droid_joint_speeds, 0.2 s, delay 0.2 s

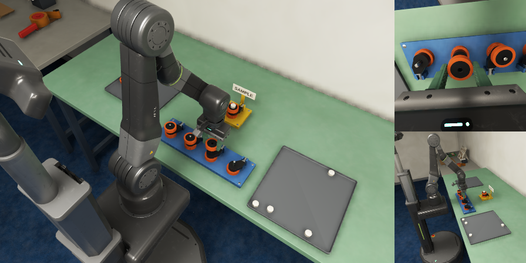R joints 7 21 120 0 39 -6, 344 -101 103, 0 0 -100, 2 100 0, 49. Torso joints 498. Base. Camera -233 -420 982, 52 35 -78, 57 -82 1

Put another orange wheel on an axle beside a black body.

[-0.02, 0.12, 0.05, 0.00, -0.17, 0.02, 0.67, 0.000, 0.000, 0.000, 0.00]
